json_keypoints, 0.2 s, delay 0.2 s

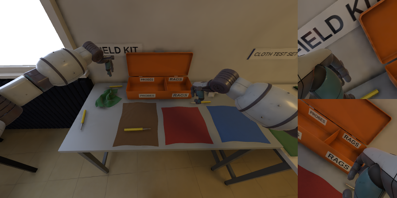R 695 -299 947, -1 0 -100, 100 6 -1, 13, tips 24 34 133, 26 81 135, 9 54 93. L 937 301 1002, 10 1 -100, -99 -9 -10, 32, tips 22 -32 153, 29 -84 155, 6 -84 154. Base. Head 0 45. Camera 196 0 1447, 71 0 -71, 0 -100 0
{"right": {"points": [695.7, -299.5, 1067.3, 678.1, -300.1, 947.4, 711.1, -298.1, 947.1], "thumb": [24.1, 34.2, 132.6], "index": [26.1, 81.2, 134.9], "middle": [8.5, 54.1, 92.9]}, "left": {"points": [925.7, 300.0, 1121.8, 911.4, 298.5, 999.8, 963.1, 303.0, 1004.9], "thumb": [21.5, -31.9, 153.3], "index": [29.5, -84.2, 155.0], "middle": [6.0, -84.5, 154.3]}, "base": [0.0, 0.0, 0.000], "head": [0.001, 0.786]}

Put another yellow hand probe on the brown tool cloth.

{"right": {"points": [736.8, -376.3, 1050.2, 720.5, -377.1, 930.1, 753.8, -374.8, 930.2], "thumb": [24.2, 34.5, 132.7], "index": [26.1, 81.3, 134.9], "middle": [8.6, 54.2, 92.7]}, "left": {"points": [925.8, 300.0, 1121.9, 911.6, 298.5, 999.9, 963.1, 303.0, 1004.9], "thumb": [21.7, -32.3, 153.2], "index": [29.5, -84.5, 155.0], "middle": [5.9, -83.9, 154.6]}, "base": [0.0, 0.2, 0.000]}
